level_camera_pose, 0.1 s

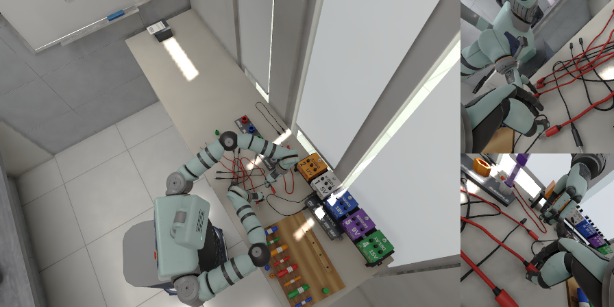R 12 1476 429, 0 100 0, 98 0 18, 9, tips 13 29 104, 18 50 105, 4 51 105. L 86 1426 506, 1 100 0, 78 0 63, 17, tips 13 -25 104, 18 -55 105, 3 -54 105. Base. Camera 1509, -8 90 42, 100 8 0
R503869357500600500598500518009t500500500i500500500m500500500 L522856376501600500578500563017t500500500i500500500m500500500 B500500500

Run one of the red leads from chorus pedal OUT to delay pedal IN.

R503869357500600500598500518000t503515495i499489496m500495498 L518854382500600500555500583018t500501500
